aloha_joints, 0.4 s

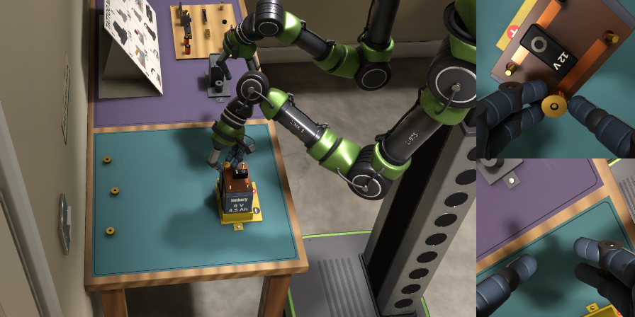R joints 2 -9 135 -16 -89 -160, 422 -261 172, 0 0 -100, -90 44 0, 30, tips 0 -24 146, 12 23 147, -12 23 146. L joints -35 9 106 -36 -98 -122, 484 14 127, -1 -1 -100, 83 56 -2, 17, tips 0 19 145, 12 -15 146, -12 -16 146. Torso joints 709. Base. Camera 677 1080 1365, -14 -65 -75, -99 14 6
[-0.613, 0.166, 1.855, -0.636, -1.703, -2.128, 0.14, 0.000, 0.019, 0.145, 0.012, -0.015, 0.146, -0.012, -0.016, 0.146, 0.030, -0.156, 2.359, -0.272, -1.553, -2.801, 0.24, 0.000, -0.024, 0.146, 0.012, 0.023, 0.147, -0.012, 0.023, 0.146, 0.709, 0.000, 0.000, 0.000]

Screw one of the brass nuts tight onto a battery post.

[-0.629, 0.204, 1.804, -0.724, -1.837, -1.930, 0.00, 0.000, -0.003, 0.135, 0.012, 0.003, 0.139, -0.012, 0.002, 0.139, 0.030, -0.158, 2.361, -0.271, -1.554, -2.801, 0.24, 0.000, -0.025, 0.146, 0.012, 0.023, 0.147, -0.012, 0.023, 0.147, 0.709, 0.000, 0.000, 0.000]
